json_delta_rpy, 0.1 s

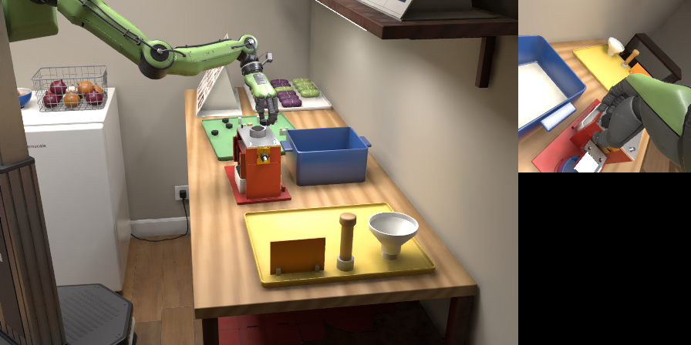R 447 -613 196, 0 0 -100, -39 -92 0, 36, tips 15 22 125, 24 71 125, 7 75 126, -10 41 66. Base. Camera -868 -1678 763, 70 58 -40, 64 -77 -1

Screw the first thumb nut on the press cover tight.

{"arm": {"position": {"x": -3.9, "y": 2.9, "z": -0.3}, "rotation": {"roll": 0.1, "pitch": 0.5, "yaw": 0.1}, "grip": 0.36}}
